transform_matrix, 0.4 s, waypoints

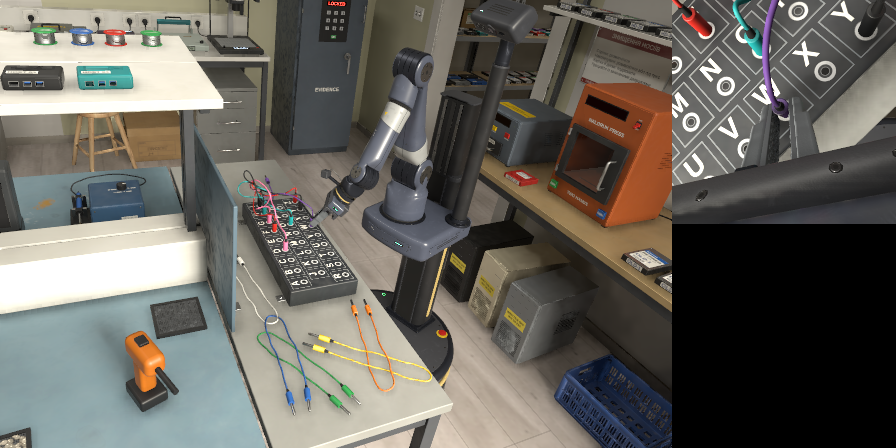R 400 -93 72, 36 -46 -81, -79 -62 0, 12. Base. Camera 1418 874 924, -65 -56 -52, -70 70 12
matrix: 0.498 -0.787 0.365 0.400 -0.636 -0.617 -0.463 -0.093 0.589 -0.002 -0.808 0.072; gripper: 0.012
base: 0.000 0.000 0.000

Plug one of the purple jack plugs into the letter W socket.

matrix: 0.504 -0.787 0.357 0.401 -0.642 -0.618 -0.454 -0.093 0.577 0.000 -0.816 0.076; gripper: 0.000
